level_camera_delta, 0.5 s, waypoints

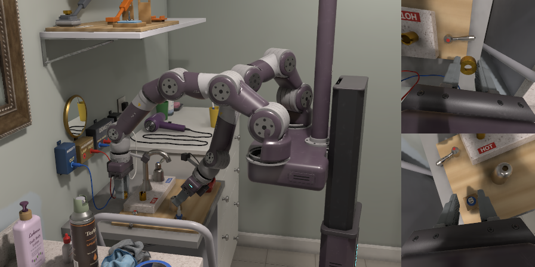R -79 676 1463, -57 77 29, 43 -2 90, 38. L -277 650 1463, -1 100 0, -28 0 -96, 31. Base. Camera 782, 0 29 96, 100 1 0

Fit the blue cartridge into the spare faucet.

R494544505500500500500 L500500500500500500469 B500500500
